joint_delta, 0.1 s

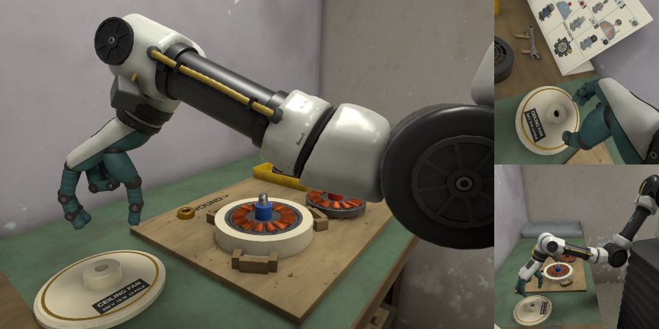R joints 28 -6 86 8 -80 -21, 578 -152 108, -1 -1 -100, 92 39 -1, 57, tips 15 11 124, 24 83 126, 6 83 126, -10 40 66, -21 39 60. Torso joints 455. Base. Camera 231 122 295, 42 -86 -29, -90 -43 -3

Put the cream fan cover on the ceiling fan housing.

R519511413569545405499t500500500i500500500r500500499l500500500 B500500500
